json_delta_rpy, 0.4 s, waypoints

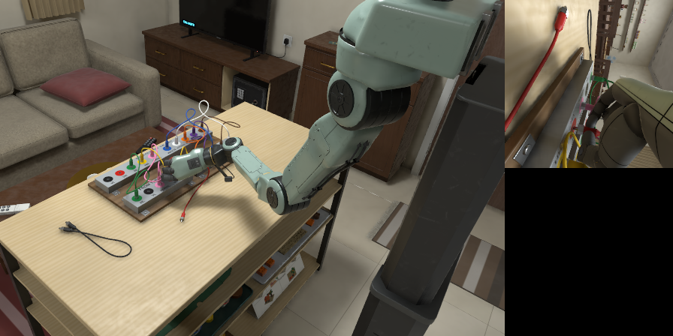R 730 -123 71, 85 -4 -52, 9 99 8, 0, tips 22 41 129, 25 66 131, 8 54 76, -14 51 67. Base. Camera -118 680 931, 43 -69 -58, -81 -58 9

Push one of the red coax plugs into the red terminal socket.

{"arm": {"position": {"x": 0.0, "y": 0.0, "z": -6.0}, "rotation": {"roll": 0.0, "pitch": 0.0, "yaw": -0.2}, "grip": 0.01, "thumb": {"thumb_x": 2.0, "thumb_y": 18.5, "thumb_z": -9.5}, "index": {"index_x": 3.0, "index_y": -16.0, "index_z": -10.1}, "middle": {"middle_x": 0.0, "middle_y": 0.1, "middle_z": 0.0}, "ring": {"ring_x": 0.0, "ring_y": -0.6, "ring_z": 0.7}}, "base": {"forward": -0.1, "left": 0.0, "turn_left": 0.0}}
